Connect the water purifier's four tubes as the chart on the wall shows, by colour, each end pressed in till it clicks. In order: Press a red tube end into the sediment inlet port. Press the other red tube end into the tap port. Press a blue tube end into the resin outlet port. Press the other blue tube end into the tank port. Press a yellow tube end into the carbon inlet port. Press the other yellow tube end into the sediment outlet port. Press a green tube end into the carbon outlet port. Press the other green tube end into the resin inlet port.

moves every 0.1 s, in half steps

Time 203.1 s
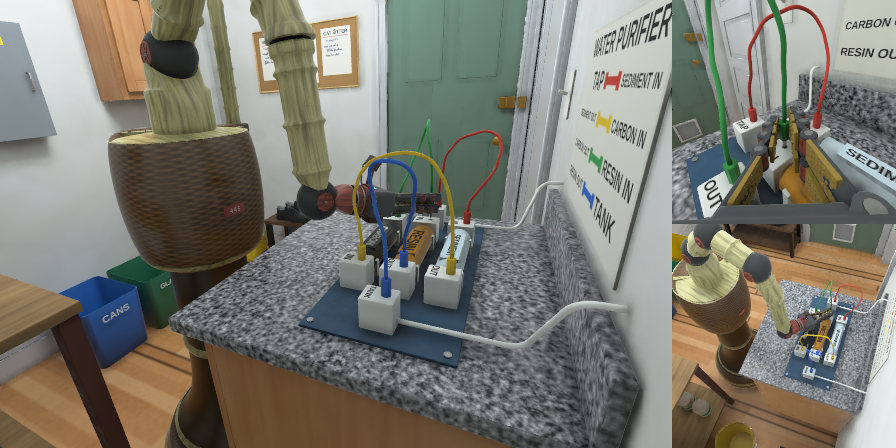C521 R549564438589520540542498409014e468449425

hold
hold
hold
R497500502
R498504501
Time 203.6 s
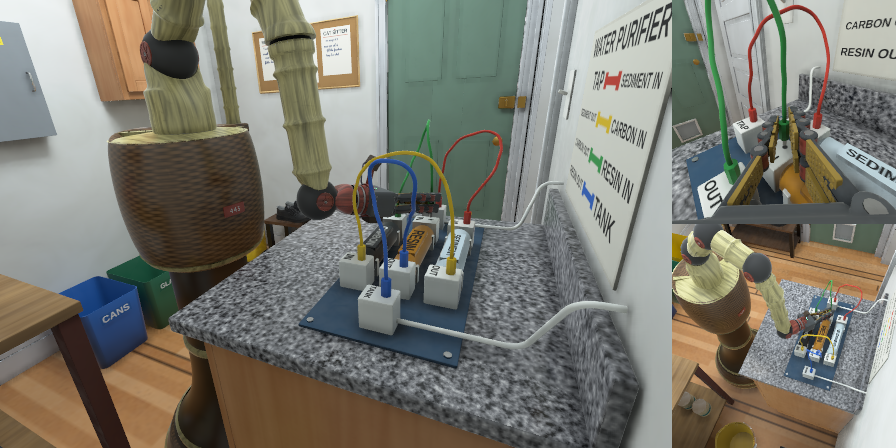C521 R549564438589520540542498409014e468449425

R497506500
R497506500
R496508501
R496508501
R496506501
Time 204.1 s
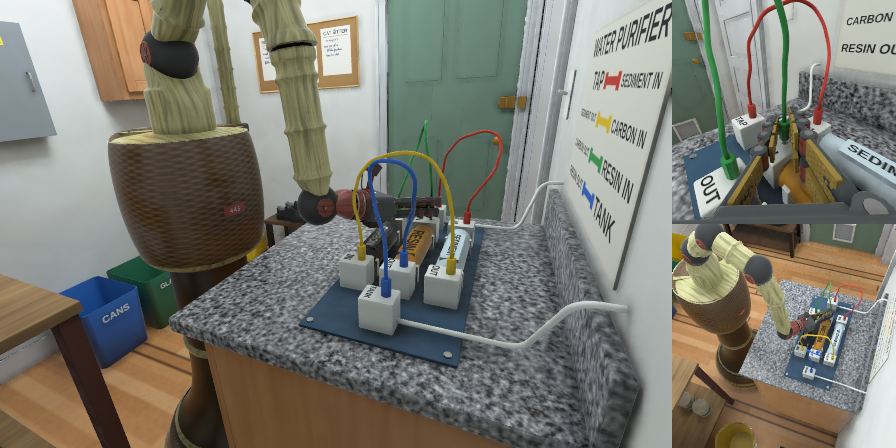C521 R549567438589519541542498409014e468451425

R496502501500500500500
hold
hold
hold
R496506501
R496510501
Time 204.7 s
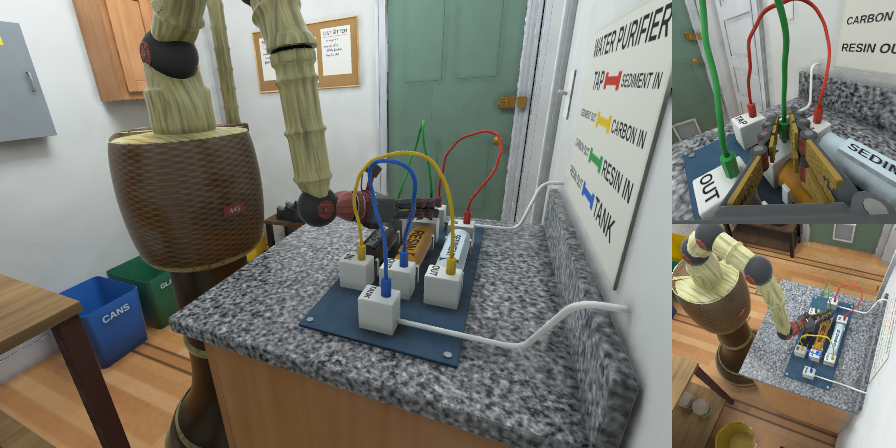C521 R549568438589519541542498409014e469452425

R496514501
R496516501
R496518501
R498518501
hold
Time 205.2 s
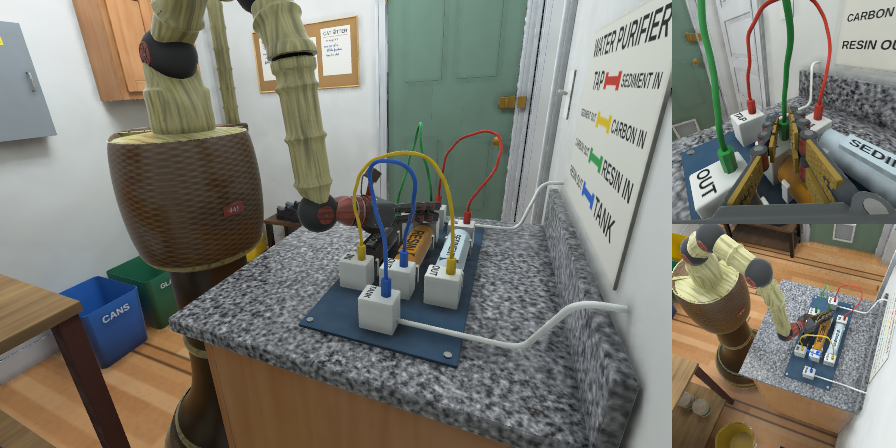C521 R549570437590518541542498409014e469455424

hold
hold
R497502502
R497494502
R496492501
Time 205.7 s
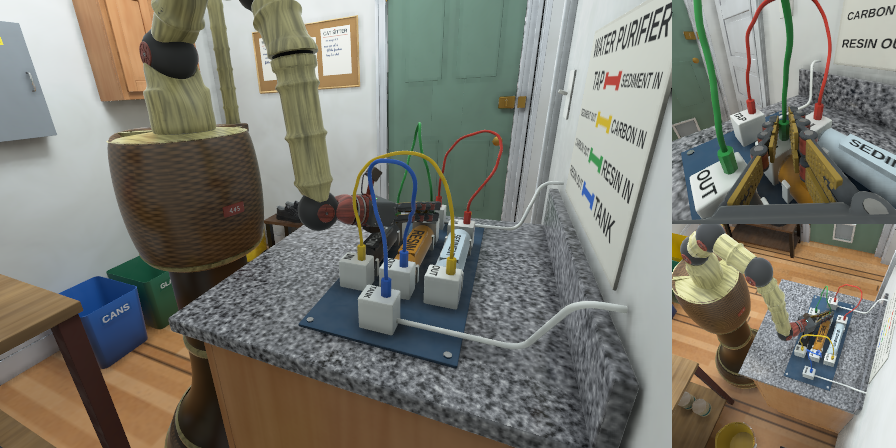C521 R549570438589519541542498409014e469454424

R496492501
hold
hold
R496494501499500498510
R496496501500500500514
hold
